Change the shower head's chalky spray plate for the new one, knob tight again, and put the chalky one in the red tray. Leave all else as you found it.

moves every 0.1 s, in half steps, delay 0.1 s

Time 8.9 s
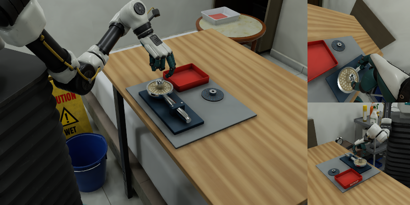C537 R508643488500600500580500440050t515515624i524579626m506579625r490540566l479539560e443619441

R487540498500508500500
R487548498500512500500i500495500m500495500
R492538501499516498500i500498500m500499500
R496526499499514498500t500509499i500495499m500496499r500500498l500500499
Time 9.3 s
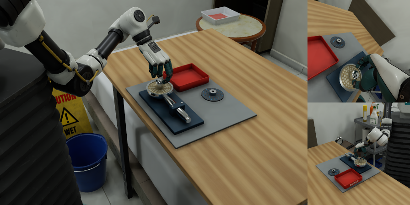C537 R506651488500600500576500435039t515520624i524574626m506574625r490540566l479539560e441620441

R497514499500512500500t500503500i500494500m500495500r500499500l501500500
Rt500503500
Rt500502500i500496500m500496500r500500501l500500501
Rt500503500i500495500m500495500
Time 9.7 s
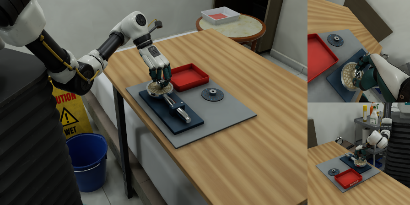C537 R506654488500600500571500430030t515524624i524569625m506570625r490540566l479539559e442620441

Ri500495500
Rt500503500i500500499m500496500
R498498501500474500500t500505499i499496499m500498499l500500499
R498498501502426499500t501514496i499492497m500494497r500500497l501500497
